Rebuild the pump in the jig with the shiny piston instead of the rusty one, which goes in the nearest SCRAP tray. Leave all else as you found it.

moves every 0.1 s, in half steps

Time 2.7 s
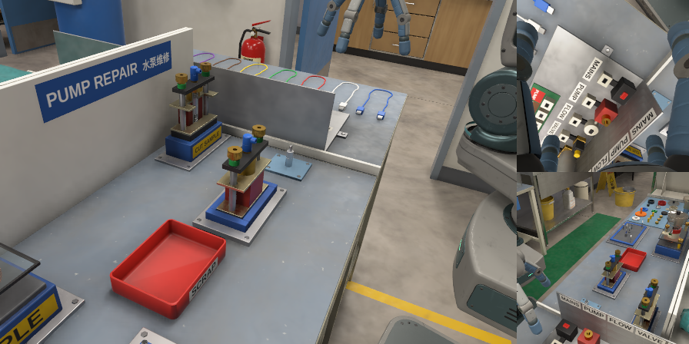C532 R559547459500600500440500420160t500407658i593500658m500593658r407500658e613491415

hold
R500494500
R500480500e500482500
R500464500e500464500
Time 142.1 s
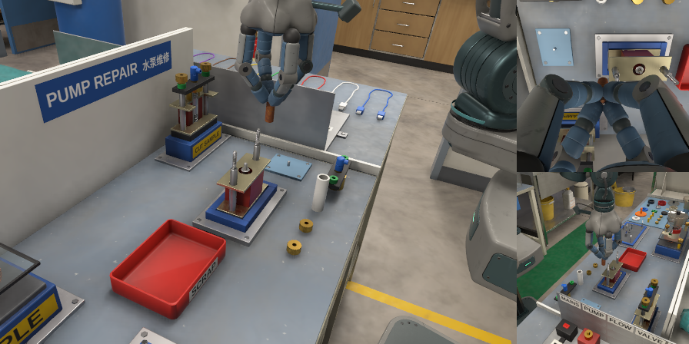C532 R513557397499600500406500465007t500487657i513500658m500513657r487500658e584478400

R551538585e539498541
R545554575
R538566563
R525574541
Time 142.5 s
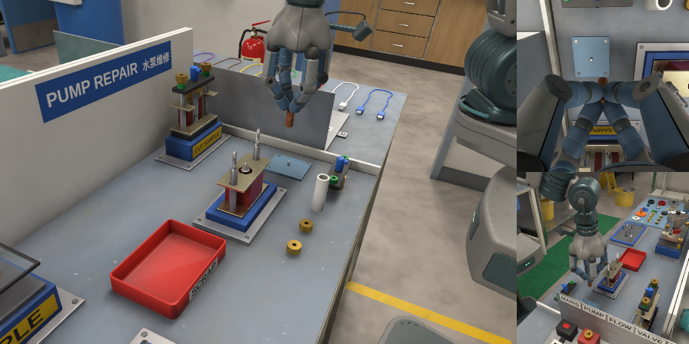C532 R522568413500600500406500465007t500487657i513500658m500513657r487500658e590478407

R515574524500500500500
R507564512
R503550503
R500534500
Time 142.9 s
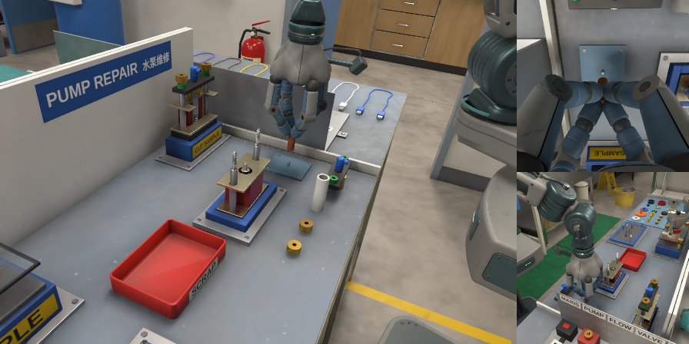C532 R524582416500600500406500465007t500487657i513500658m500513657r487500658e586480409

R500522500
hold
R500502500
hold
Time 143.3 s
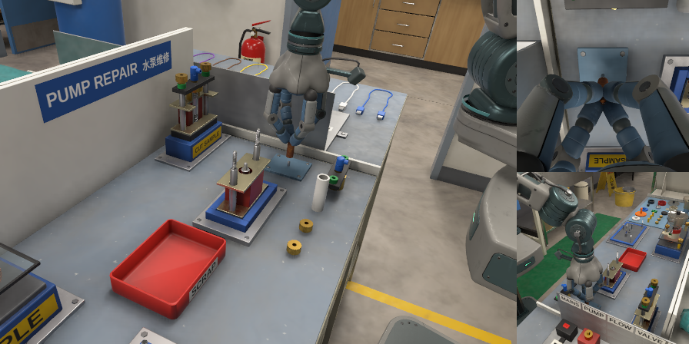C532 R524585416500600500406500465007t500487657i513500658m500513657r487500658e585481409

hold
R500508500
R500516500
R500520500
R500520500
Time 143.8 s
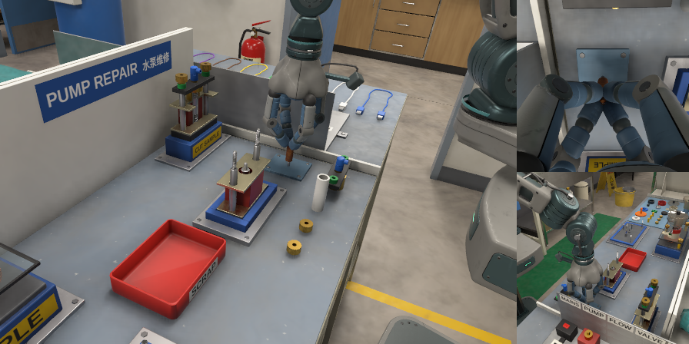C532 R524587416500600500406500465007t500487657i513500658m500513657r487500658e583481409

R500516500
R500510500
hold
R502502500
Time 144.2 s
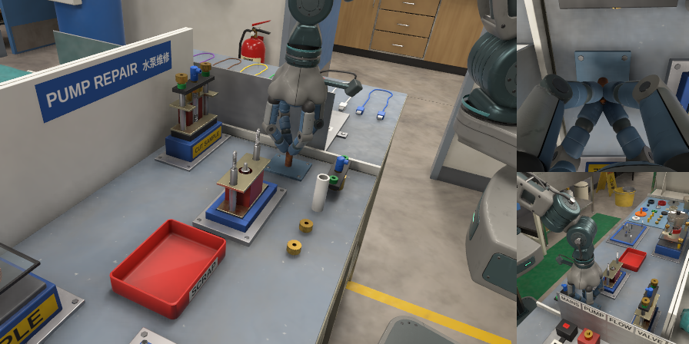C532 R524590416500600500406500465007t500487657i513500658m500513657r487500658e582482409

hold
R500500500
hold
R498500501499500496500
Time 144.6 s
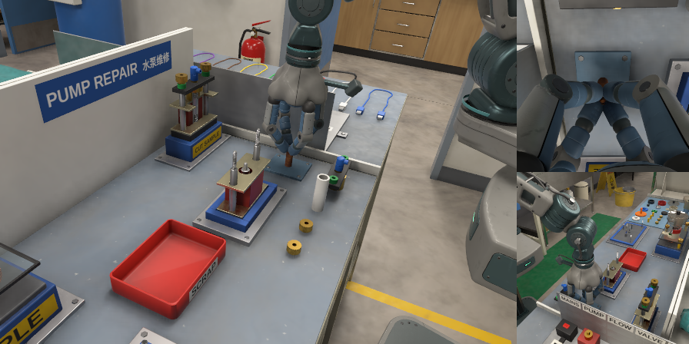C532 R524590416500600500406500465007t500487657i513500658m500513657r487500658e582482410

R496500501496500491500
R493500502493500488500
R493500502491500485500
R493500504494500484500
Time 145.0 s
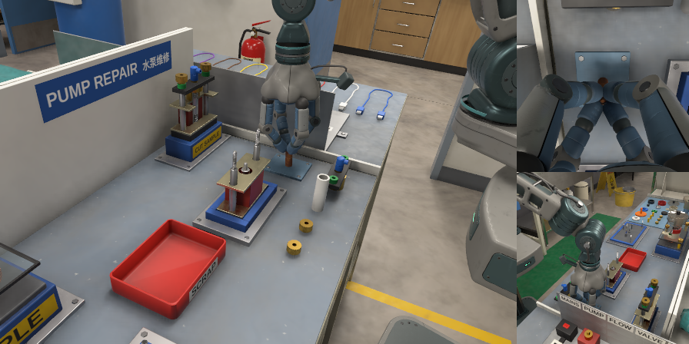C532 R523590417510599495407507465007t500487657i513500658m500513657r487500658e577484411

R491500504494500484500i484499491r516499491
R493500502495500488500
R495500503496500491500i484499491r516499491
Ri484499491r516499491
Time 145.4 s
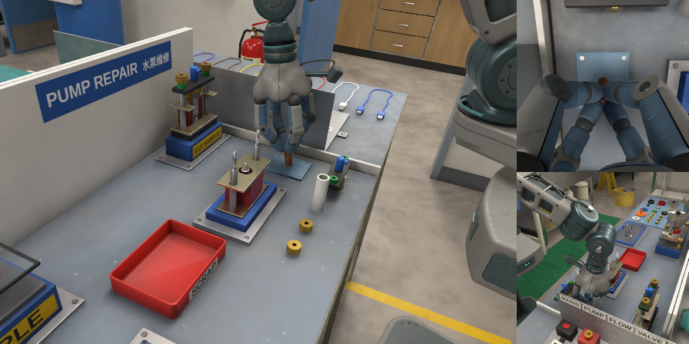C532 R522590417518598492408514464007t500487657i513500658m500513657r487500658e571487412

Ri484499491r517499491
R500500500i484499491r516499491
Ri484499491r516499491
Ri484499491r516499491
R495502503496500493500i484499491r516499491
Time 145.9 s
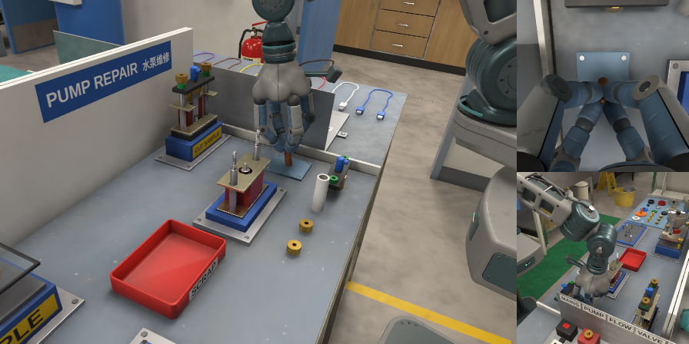C532 R522590417519598492408514464007t500487657i513500658m500513657r487500658e570487412

R491502504494500484500i484499491r517499491
R488504505492500482500i484499491r516499491
R488504505493500486500i484499491m500487493r516499491
R488502505494500490500i483499491r516499491
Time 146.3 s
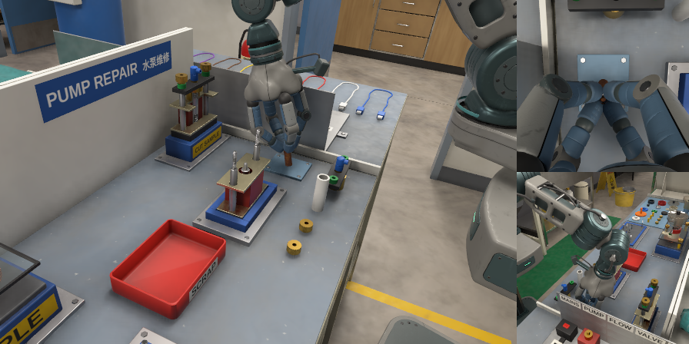C532 R521590418531594487410524463007t500487657i514500658m500512657r488500657e563492414

R489502503497500495500i483499491m500488494r515499492
R491502504i483498491r514498492
Ri482498490m500489494r514498492
Ri482498490r514498492
Ri482498490r514498492
Rt500511494i482498490m501489494r513498492
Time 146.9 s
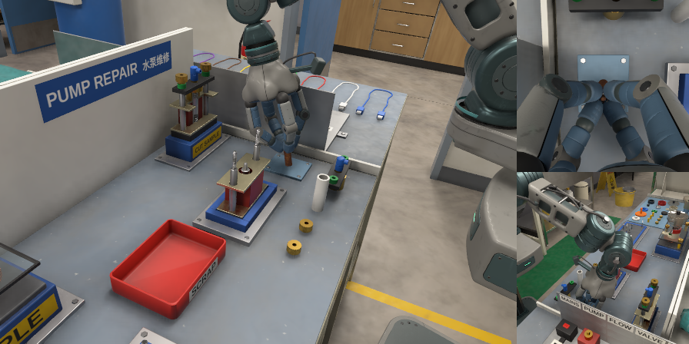C532 R521590418532594486411525463007t500486658i514500658m500512656r488500657e561493414

R498500501504502509500i482498490m501489494r513498492
R500500498506502516500i482498490m501489495r513498493
R502498499506500516500i482498490m501489495r513498493
R500498500504500509500i482498490m501489494r514498493
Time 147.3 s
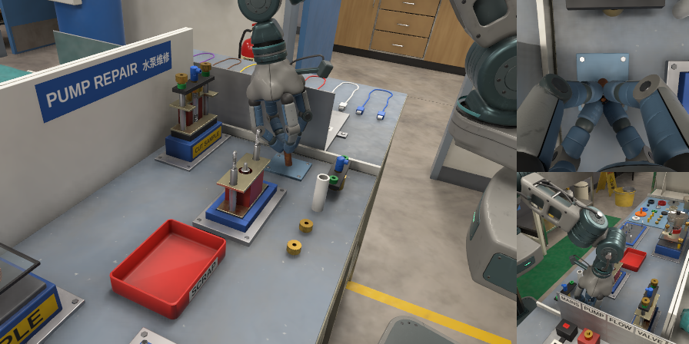C532 R522590418525596488409519464007t500487657i514500658m500513657r488500657e566490413

R498498500503500505500i482498490m501488493r514498492
Ri482498490m501488493r514498492
R498496501i482498490m501488494r514498492
R498494501i482498490m501488494r514498492
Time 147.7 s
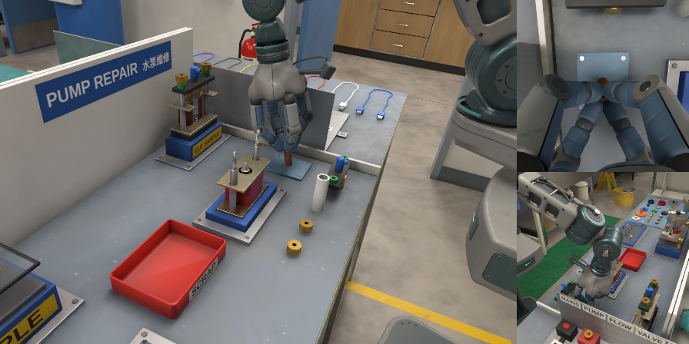C532 R522590418523597490408518464007t500487657i513500658m500513657r488500657e567489413

R498494501i482497490m501488494r514497492
R498494501i482497490m502488494r514497492
Ri482497490m502488494r514497493
R498496501i482497490m502488494r514497493
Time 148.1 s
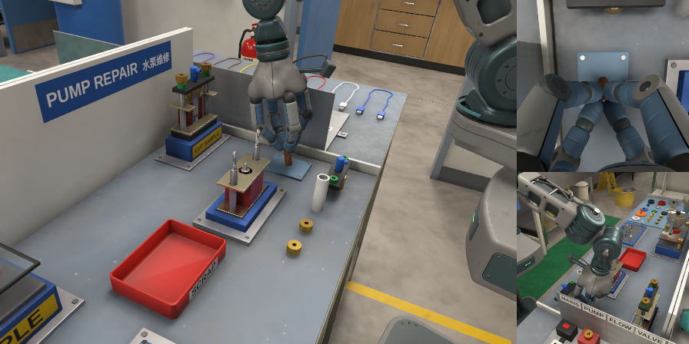C532 R521589418523597490408518464007t500487657i513500658m500513657r488500657e567489413

Ri482497489m502488493r514497492
Ri482497490m502488494r514497492
Ri482497490m502488494r514497492
R498496501i482497490m502488494r514497492
R498494501i482497490m502488494r514497492
R498490501i482497490m502488493r514497492
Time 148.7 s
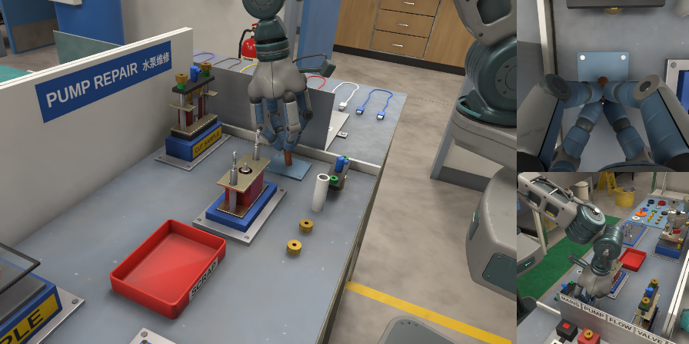C532 R521589418523597490408518464007t500487657i513500658m500513657r487500657e567489413

R496488501i482497490m502488493r514497492
R498492500i482497490m502488493r514497492
R498494500i482497490m502488494r514497492
R500492502i482497490m502488494r514497492
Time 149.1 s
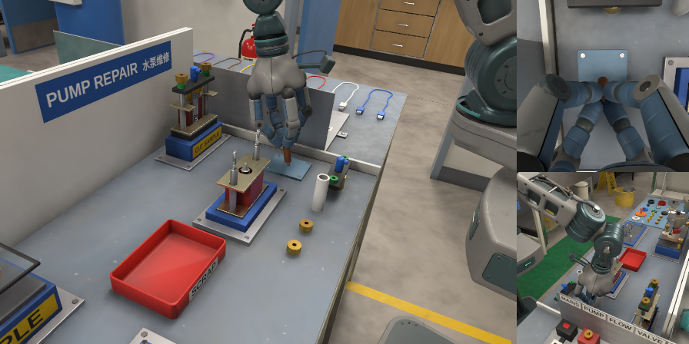C532 R521587418523597490408518464007t500487657i513500658m500513657r487500657e567489413

R500492502i482497490m502488494r514497492
R500492500i482497490m502488494r514497493
R498494500i482497490m502488494r514497493
R498494500i482497490m502488494r514497493
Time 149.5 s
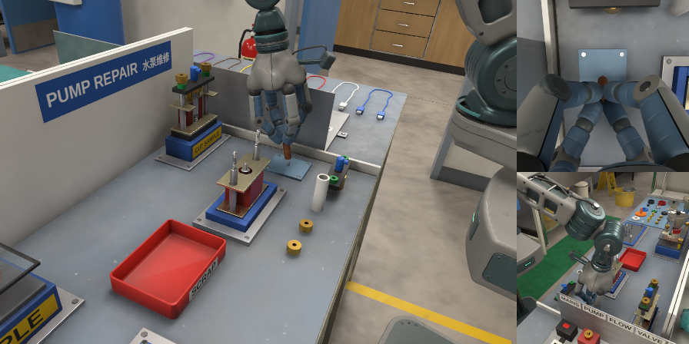C532 R520585418523597490408518464007t500487657i513500658m500513657r487500657e568488413

R500496502i482497490m502488494r514497492
Ri482497490m502488494r514497492
R500498500i482497490m502488494r514497492
Ri482497490m502488494r514497493
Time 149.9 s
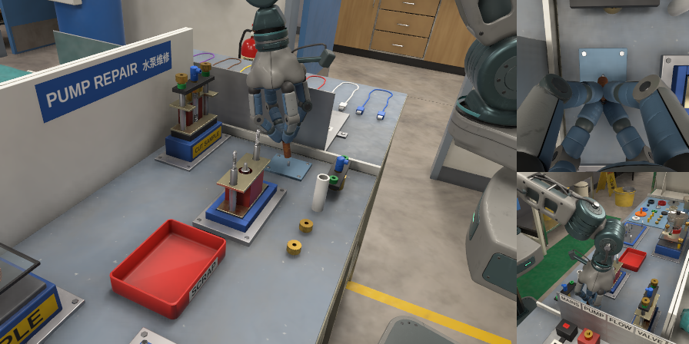C532 R520585418523597490408518464007t500487657i513500658m500513657r487500657e568488413

Ri482497490m502488494r514497493
Ri482497490m502488494r514497493
Ri482497490m502488494r514497492
R504500499501500504500i482497490m502488494r514497492
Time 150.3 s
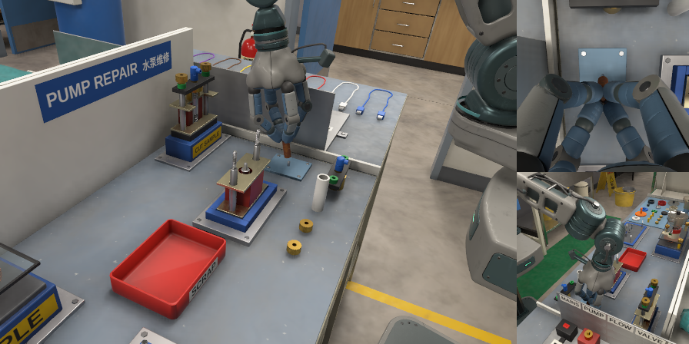C532 R520585418523597490408518464007t500487657i513500658m500513657r487500657e568488413

R507500498505500512500i482497490m502488494r514497492
R512500495508500518500i482497489m502488493r514497492
R516502494511500521500i482497489m502488493r514497492
R516502494511500521500i482497489m502488493r514497492
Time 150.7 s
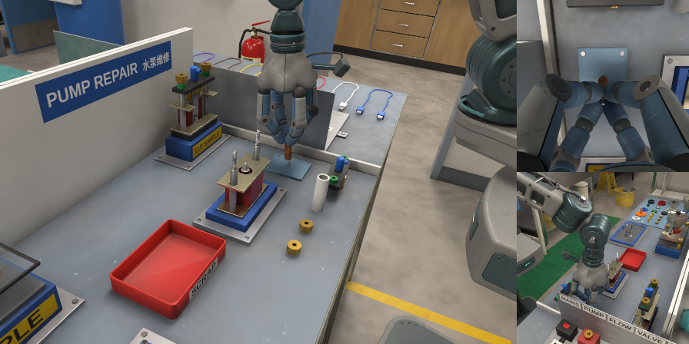C532 R523585417509599496407508465007t500487657i513500658m500513657r487500657e576484411

R514502495509500521500i482497490m502488494r514497492
R509502496507500514500i482497490m502488494r514497492
R507502498504500507500i482497490m502488494r514497492
R500500498501500504500t501510495i482497490m502488494r514497492
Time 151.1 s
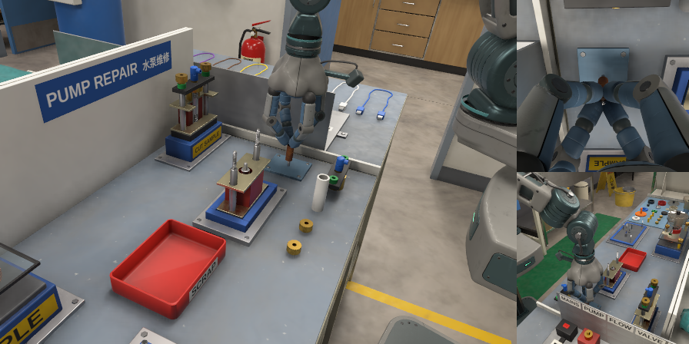C532 R524586416500600500406500465007t500487657i513500658m500513657r487500657e583481409

Rt501510495i482497490m502488494r514497492
Ri482497490m502488494r514497493
Ri482497490m502488494r514497493
R500500500500500498500i482497490m502488494r514497493
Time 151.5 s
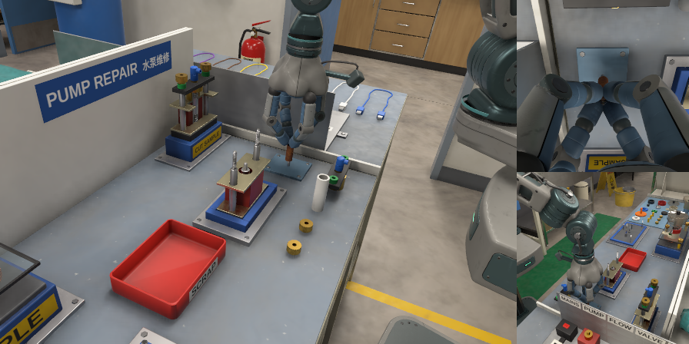C532 R524586416500600500406500465007t500487657i513500658m500513657r487500657e584481409

R497500503496500493500i482497490m502488494r514497493
R493500504493500486500i482497490m502488494r514497493
R491502504492500484500t501509495i482497490m503488494r514497492
R493502504492500484500t501509495i482497490m503488494r514497492
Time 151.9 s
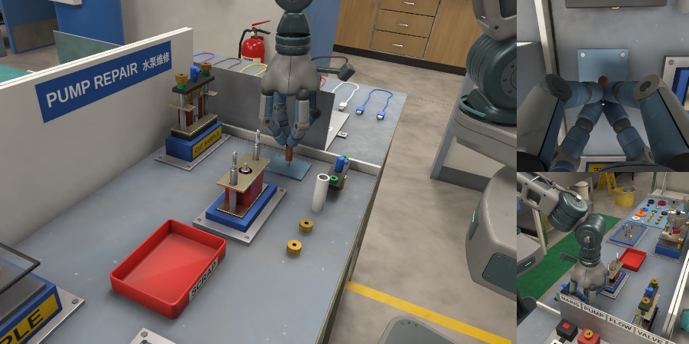C532 R523586417509599495407507465007t500487657i513500658m500513657r487500657e578483410

R497508503i482497490m503488494r514497492
R498514501t501509496i482497490m503488494r514497493
R500514498t501509496i482497490m503488494r514497493
R500512500500500500500i482497490m503488494r514497493
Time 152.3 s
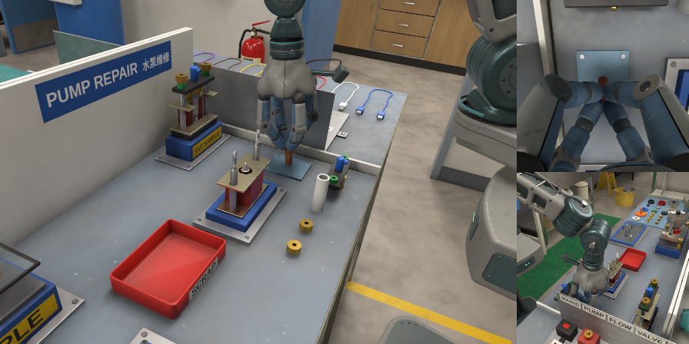C532 R523589417512599494407509465007t500487657i513500658m500513657r487500658e574485411

Rt501510495i482497490m503488494r514497492
Rt501510495i482497490m503488494r514497492
Rt501510495i482497490m503488494r514497492
Rt501509495i482497490m503488494r514497492
Rt501508496i484497491m503490495r512497494
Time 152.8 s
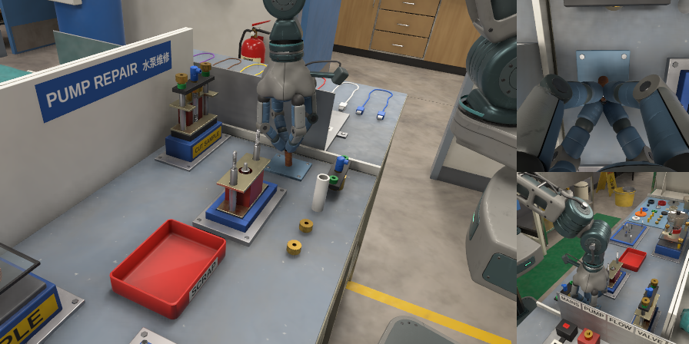C532 R523589417512599494407509465007t500487657i513500658m500513657r487500657e574485411

Rt501506498i486497493m503493497r509497496
Rt501504498i489498494m502495498r507497497
Ri490498495m502496498r506498497
Rt500503498i492499496m502497498r505498497
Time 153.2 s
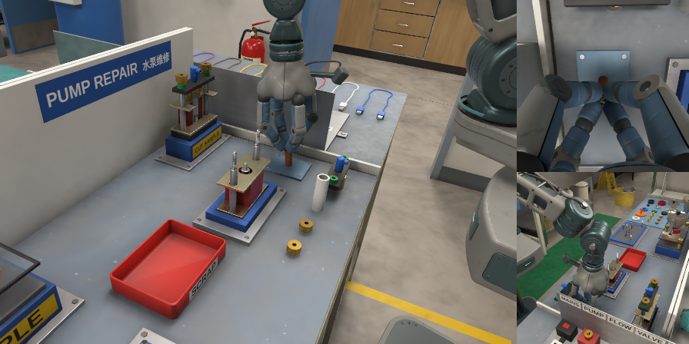C532 R523589417512599494407509465008t500487657i513500658m500514657r486500658e574485411

Ri493499497m502497499r505498498
Rt500503499i493499497m501497499r504498498
Ri494499497m501497499r504499498
Rt500502499i494499497m501497499r504499498
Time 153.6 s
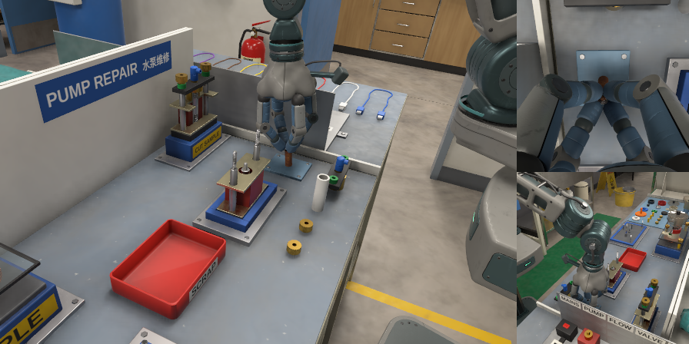C532 R523589417512599494407509465009t500486658i514500658m500514658r486500658e574485411

Ri494499497m501498499r504499498
Ri494499497m501498499r504499498
Ri494499497m501498498r503499498
R502500499501500504500i494499497m501498498r503499498
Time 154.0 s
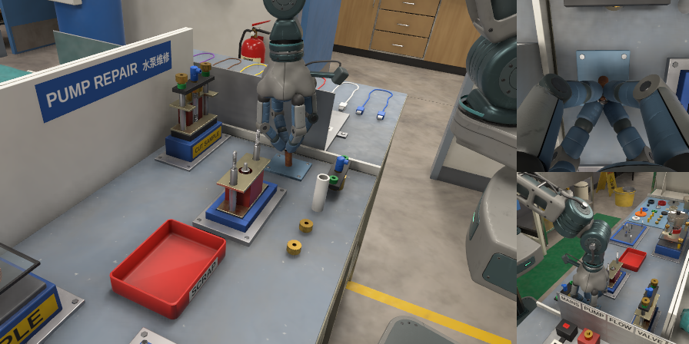C532 R523589417512599494407509465009t500486657i514500658m500514657r486500658e574485411

R505500497504500509500i495499497m501498499r503499498
R507500498507500512500i495499497m501498499r504499498
R507500498509500515500i495499498m501498500r504499499
R507500496507500512500i495499498m501498499r503499499
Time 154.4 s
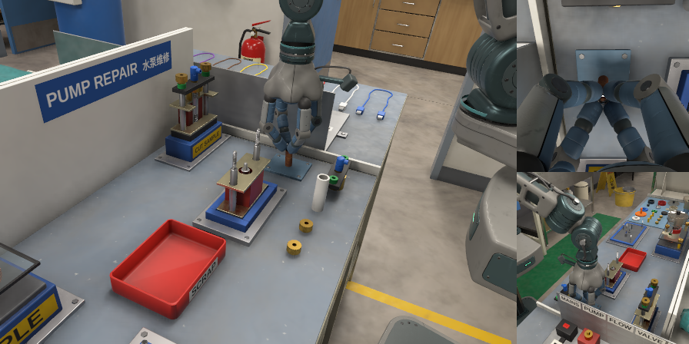C532 R524589417503600499406502465009t500486657i514500658m500515657r486500658e579483410

R507500498504500509500i495499498m501498499r503499499
hold
hold
hold
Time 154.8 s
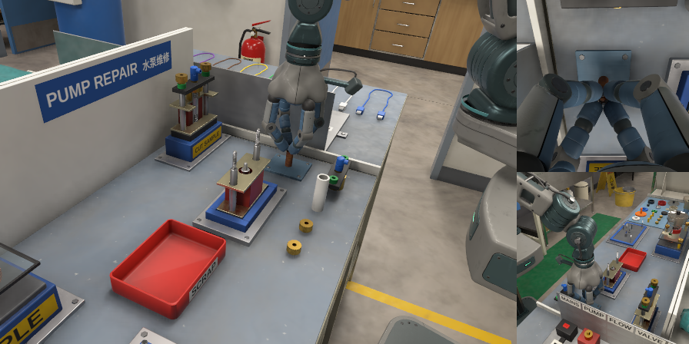C532 R524589417500600500406500465009t500486657i514500658m500515657r486500658e582481409

hold
Ri495499498m501498500r503499499
Rt500501500i498500499m500499500r501500499
Rt500499500i501500500m500501500r499500500
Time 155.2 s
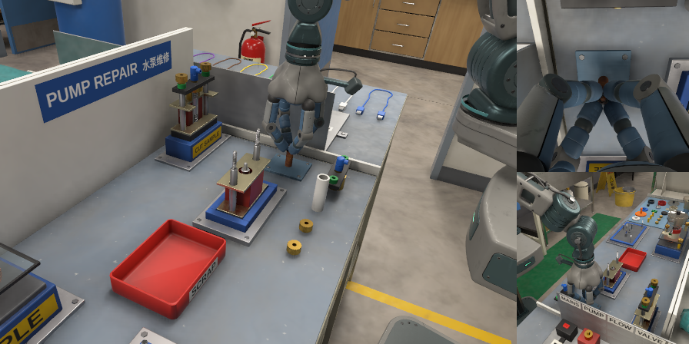C532 R524589417500600500406500465010t500486658i514500658m500515658r486500658e582482409

Rt500497500i503500500m500503500r497500500
Rt500495500i504500500m500505500r495500500
Rt500494500i507500500m500506500r493500500
Rm500504500r495500500
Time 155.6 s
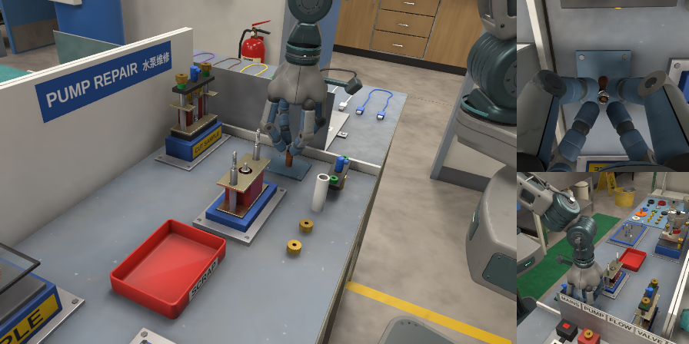C532 R524589417500600500406500465021t500480658i520500658m500520658r480500658e582482409

Ri503500500
Ri501500499
R500502500
R500506498
R500506498
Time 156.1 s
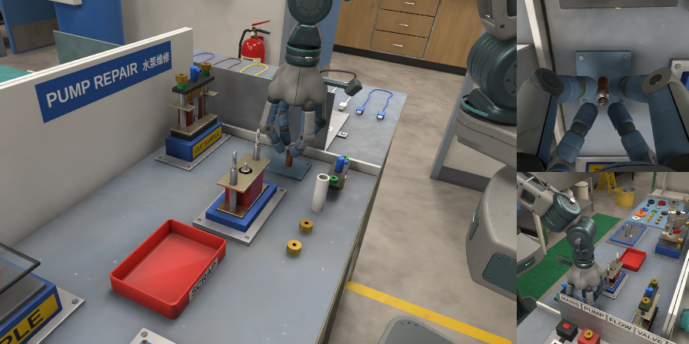C532 R524590416500600500406500465023t500479658i522500657m500521658r478500658e582482409

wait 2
Rt500503500i498500500m500497500r503500500
Rt500505500i495500500m500494500r506500500
Rt500505500
Rt500505500i495500500m500494500r506500500
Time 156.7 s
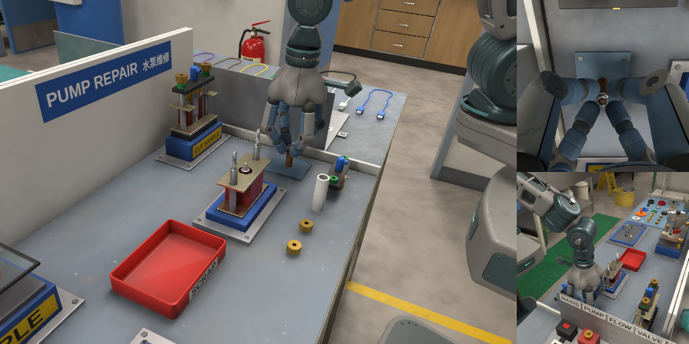C532 R524590416500600500406500465014t500483658i518500657m500517658r483500658e581482409

Rt500505500i495500500m500494500r506500500
Rt500505500i495500500m500494500r506500500
Rt500500499i495500500m500499499r501500499
Rt500504497i496500497m500493496r507500496
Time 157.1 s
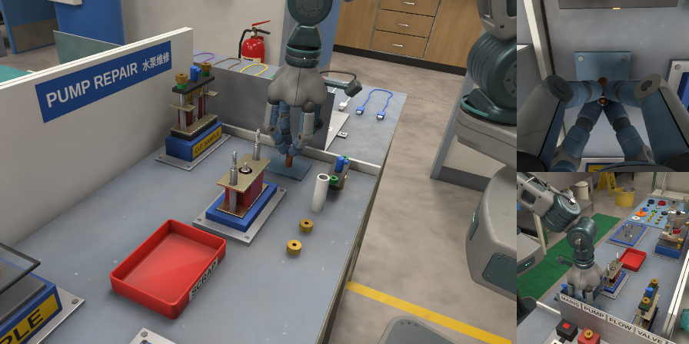C532 R524590416500600500406500465009t500486658i514500658m500514659r486500659e581482409

Rt500509495i489500493m500486492r514500492
Rt500511495i486500492m500483491r517500491
Rt500509496i488500494m500485493r514500493
R500500500499500498500
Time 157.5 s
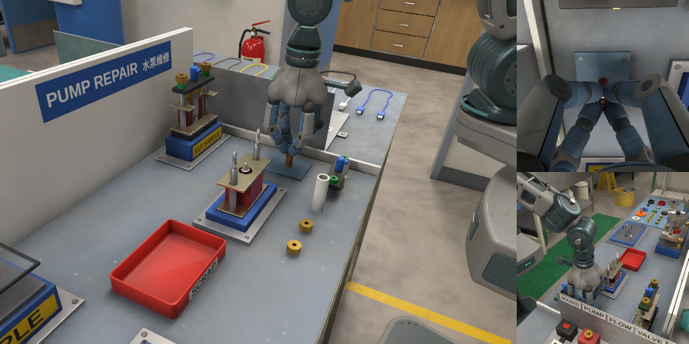C532 R524590416500600500406500465007t500487657i513500657m500513658r487500658e581482409

R498500501497500495500m500486492
R495500503497500489500
R491500504494500484500
R491500504490500481500
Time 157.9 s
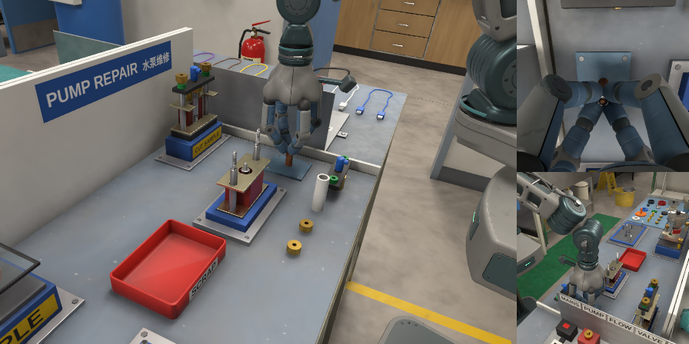C532 R523590417508600497407506465007t500487657i513500657m500513658r487500658e577484410

R491500504490500481500
R493500504494500484500
R493502504495500488500
R493502502496500493500
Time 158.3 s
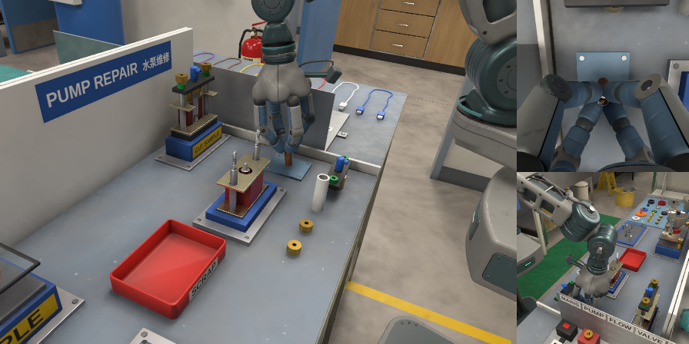C532 R522590417519598491408515464007t500487657i513500657m500513658r487500658e569488412

R495500503
R496500501t500509495r514500492
Rt500511494i486500492m500484491r516500491
Rt500512494i484500491m500482490r518500490
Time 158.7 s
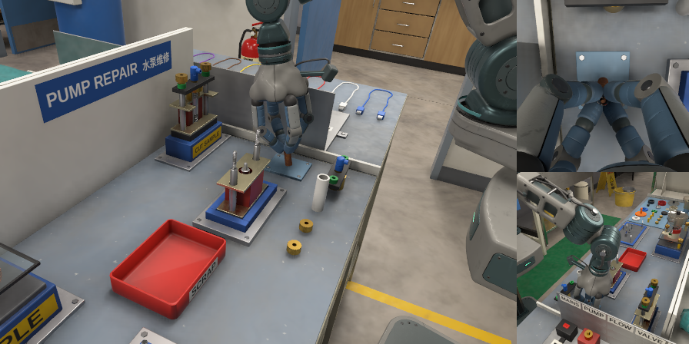C532 R522590418521597490408516464006t500487657i513500657m500512658r488500658e568489413

Ri483500490m500481489r519500489
R496500501
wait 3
R496498501
R496496501
R495494503
R495494503
R495492503
hold
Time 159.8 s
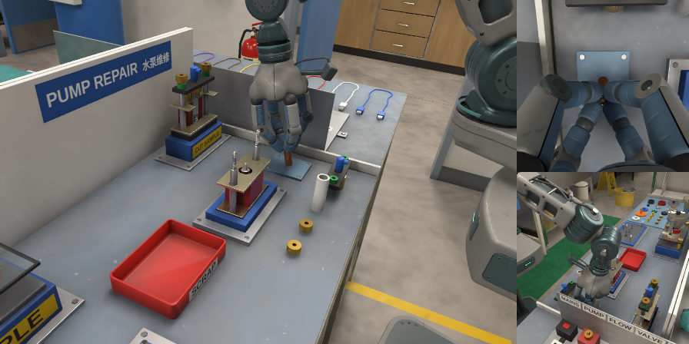C532 R521590418521597490408516464006t500487658i513500657m500512658r488500658e568489413

R496492501
R496492501
hold
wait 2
R496494501
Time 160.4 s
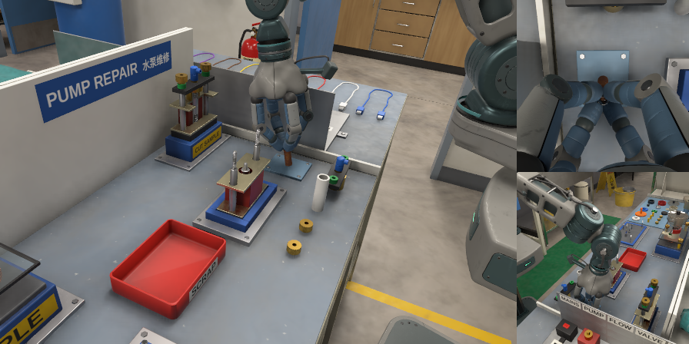C532 R521589418521597490408516464006t500487657i513500657m500512658r488500658e568488412

R495492503501500502500
R495492503
R496492501501500504500i483499490r518499490
R496492501
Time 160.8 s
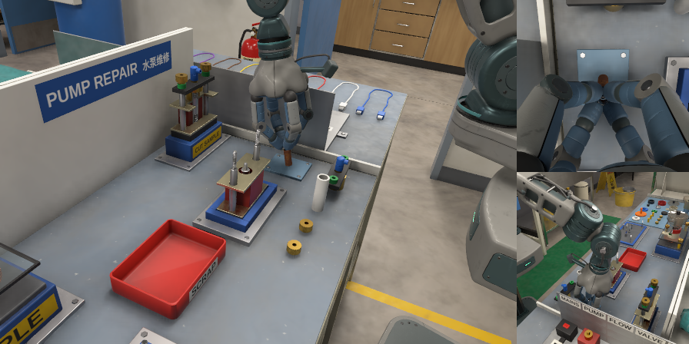C532 R521588418520598491408516464006t500487657i513500657m500512658r488500658e569488412

R496492501501500502500
R496492501501500502500
R498494501501500502500
R500496500t500509496i488499494m500487493r513499493
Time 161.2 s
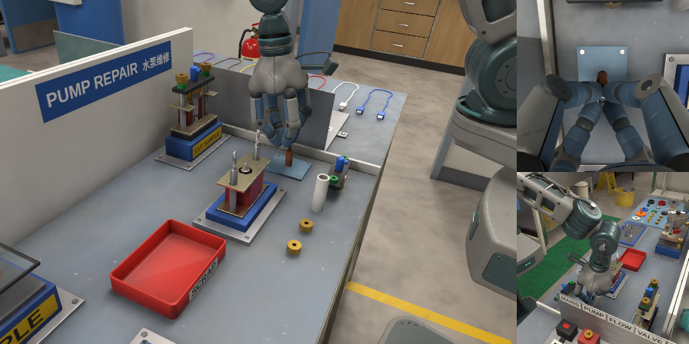C532 R520587418518598492408514464006t500487657i513500657m500512658r487500658e570487412

R500494500i488499494r513499493
R500494500i488499494r513499493
R502494500i488499493r513499493
hold
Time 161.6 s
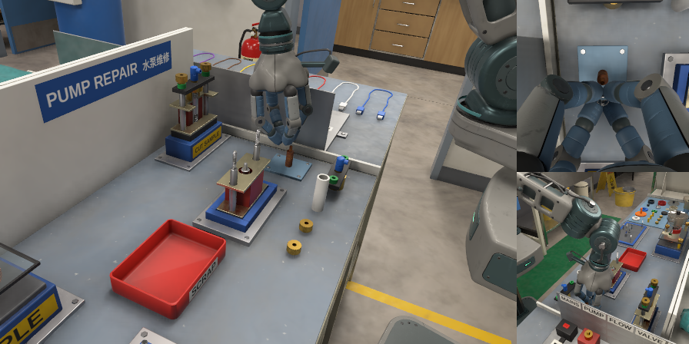C532 R520586418518598492408514464007t500487658i513500657m500513658r487500658e570487412

hold
hold
R500484500t500509495i488499494r514499493
R498466500i488499494r514499493
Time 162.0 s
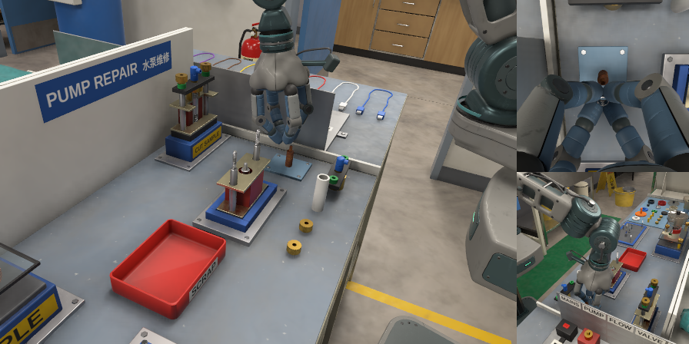C532 R521585418518598492408514464007t500487658i513500657m500513658r487500658e571486412

R496440493501500504500i488499494r514499493
R491422479503500505500i488499494r514499493
R481418454502500507500i488499494r514499493
R467432432502500507500t500510495i486499492m500484492r516499491
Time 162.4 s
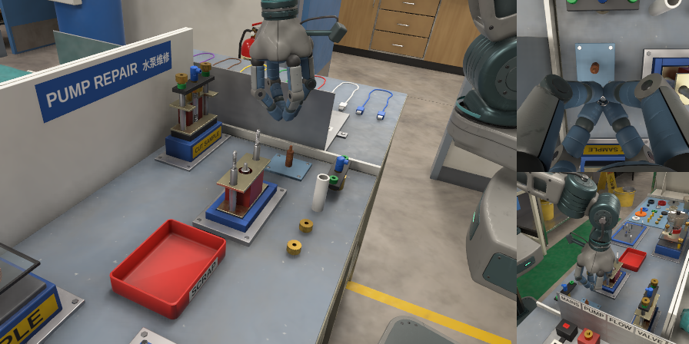C532 R518570413515599493407511465007t500487657i513500657m500513658r487500658e576482408

R459456416504500507500t500511494i484499491m500483491r517499490e492496465
R456478404504500507500t500512493i483499490m500481489r519499489
R454492402502500507500i483499490r519499489
R454500404502500507500t500512494i483499490r519499489
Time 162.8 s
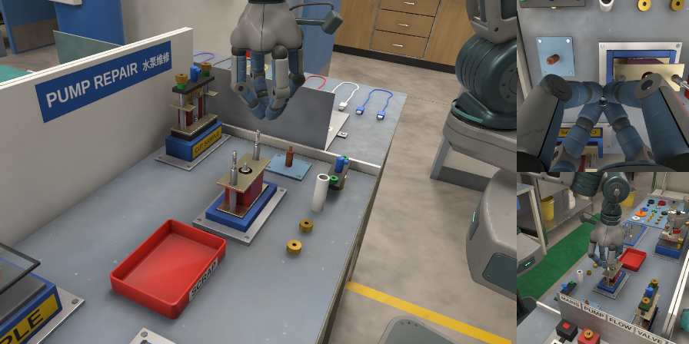C532 R509563394509599496407507465006t500487657i513500657m500513658r488500658e573482399

R461516418502500507500i483499490r519499489
R472530439504500509500
R485542468504500509500
R497546489504498509500
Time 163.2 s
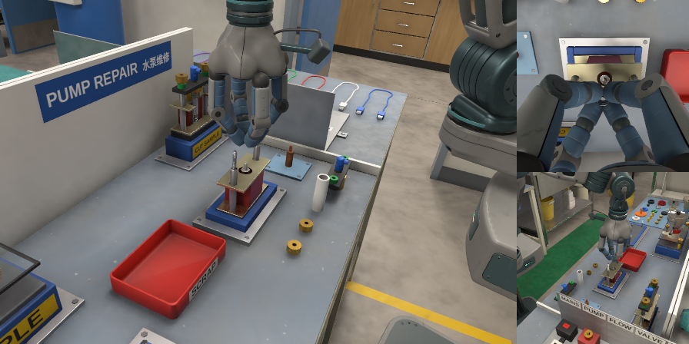C532 R503569381504600499406503465006t500487657i513500657m500513658r488500658e568483392

R502538500502498507500
R501524502501500504500
R500512500
R500504500500500502500
